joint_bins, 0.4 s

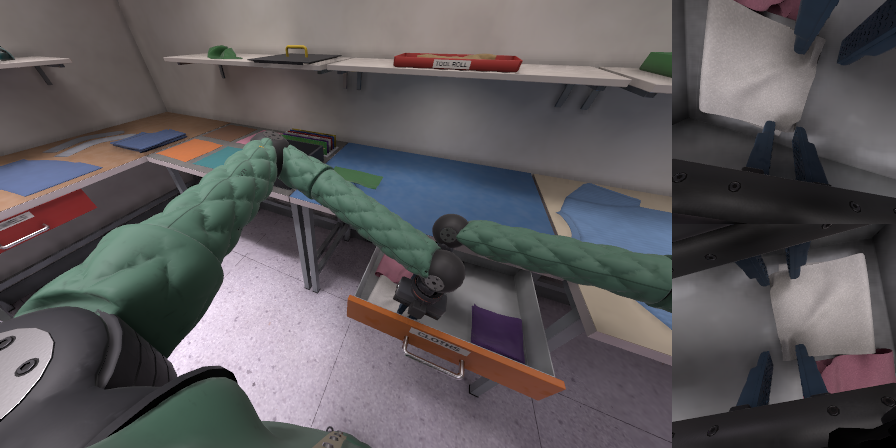R joints 80 37 -98 116 97 -76 -104, 580 -31 674, -32 15 -94, 2 99 16, 28. L joints 88 24 -108 128 80 -84 105, 487 -15 675, -2 15 -99, -1 -99 -15, 22. Torso joints 493. Base. Camera 140 33 1260, 69 31 -65, 41 -91 -1

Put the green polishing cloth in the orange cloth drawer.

135 130 132 127 137 123 126 64 134 127 136 130 139 123 128 51 128 128 128 128
